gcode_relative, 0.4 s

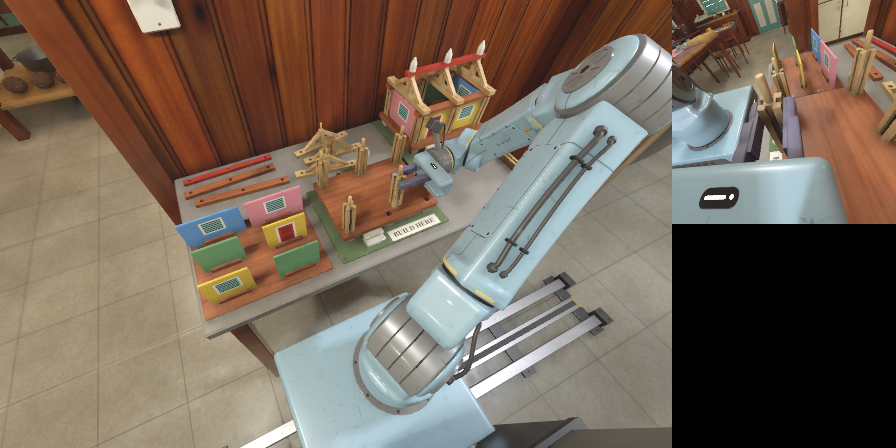R 364 -158 147, 3 100 -4, 100 -3 -4, 21. Base. Camera 6 154 610, 53 -24 -81, -42 -91 0

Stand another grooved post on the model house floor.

G91 G1 X-0.3 Y4.6 Z-12.5 A1.1 B-1.3 C1.3 S0.3
